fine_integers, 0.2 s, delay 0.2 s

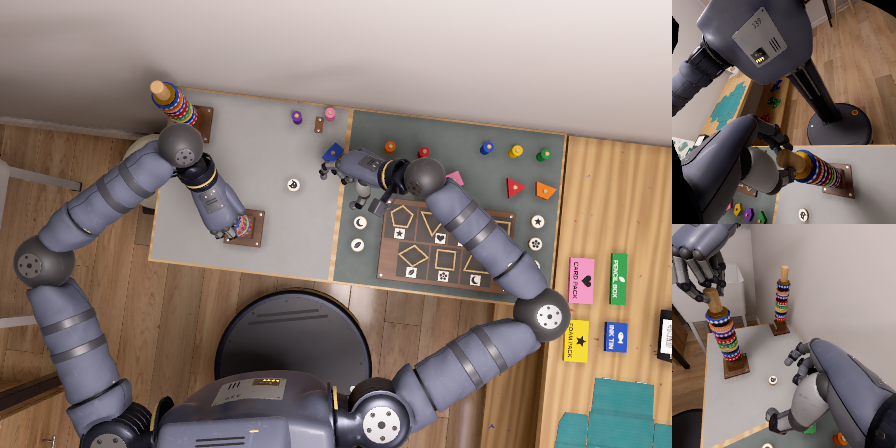R 485 -195 254, -31 39 -87, 78 62 0, 45, tips 14 5 121, 15 89 123, 7 43 74, -10 40 66, -21 39 59. L 448 38 301, -1 -1 -100, 94 33 -1, 20, tips 14 -30 124, 24 -64 125, 6 -64 125, -10 -43 56, -22 -42 51. Base. Camera 333 -174 1458, 7 -1 -100, -9 -100 0
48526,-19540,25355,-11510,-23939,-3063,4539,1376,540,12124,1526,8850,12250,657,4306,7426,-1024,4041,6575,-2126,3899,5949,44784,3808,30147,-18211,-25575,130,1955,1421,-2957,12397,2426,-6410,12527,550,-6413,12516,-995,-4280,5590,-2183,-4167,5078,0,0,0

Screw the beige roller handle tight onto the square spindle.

48476,-19503,25389,-11509,-23938,-3068,4541,1366,532,12122,1530,8847,12254,658,4308,7437,-1029,4049,6568,-2096,3888,5954,44748,3877,30146,-19559,-24517,10,530,1419,-4450,11998,2228,-5797,12326,652,-5698,12191,-1034,-4238,5599,-2135,-4141,5094,-1,-1,-5
